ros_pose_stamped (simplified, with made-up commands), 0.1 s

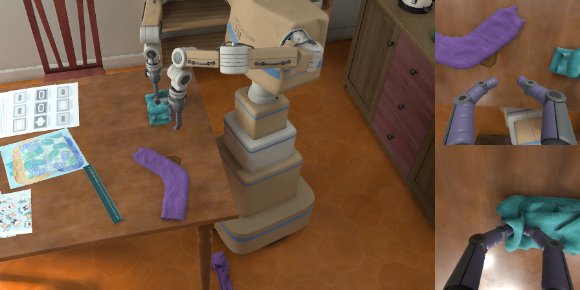R 399 -252 790, 0 0 -100, 32 95 0, 2, tips 0 5 142, 0 24 144. L 462 85 922, 12 -7 -99, -11 -99 6, 30, tips 0 24 146, 0 -23 146. Base. Camera 997 1411 2265, -33 -61 -72, -88 47 1
right_pose: {position: {x: 0.3989, y: -0.2522, z: 0.7896}, orientation: {x: -0.161, y: -0.987, z: -0.002, w: 0.002}}
right_gripper: {position: 0.0023}
right_thumb: {thumb_x: 0.0000, thumb_y: 0.0048, thumb_z: 0.1421}
right_index: {index_x: 0.0000, index_y: 0.0237, index_z: 0.1442}
left_pose: {position: {x: 0.4622, y: 0.0853, z: 0.9215}, orientation: {x: 0.996, y: -0.054, z: 0.061, w: 0.032}}
left_gripper: {position: 0.0305}
left_thumb: {thumb_x: 0.0000, thumb_y: 0.0240, thumb_z: 0.1460}
left_index: {index_x: 0.0000, index_y: -0.0231, index_z: 0.1464}
base: {forward: 0.0000, left: 0.0000, turn_left: 0.000}

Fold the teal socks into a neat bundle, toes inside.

right_pose: {position: {x: 0.3987, y: -0.2509, z: 0.7960}, orientation: {x: -0.161, y: -0.987, z: 0.000, w: 0.003}}
right_gripper: {position: 0.0000}
right_thumb: {thumb_x: 0.0000, thumb_y: 0.0276, thumb_z: 0.1250}
right_index: {index_x: 0.0000, index_y: -0.0163, index_z: 0.1238}
left_pose: {position: {x: 0.4623, y: 0.0854, z: 0.9213}, orientation: {x: 0.996, y: -0.054, z: 0.061, w: 0.032}}
left_gripper: {position: 0.0303}
left_thumb: {thumb_x: 0.0000, thumb_y: 0.0241, thumb_z: 0.1457}
left_index: {index_x: 0.0000, index_y: -0.0238, index_z: 0.1464}
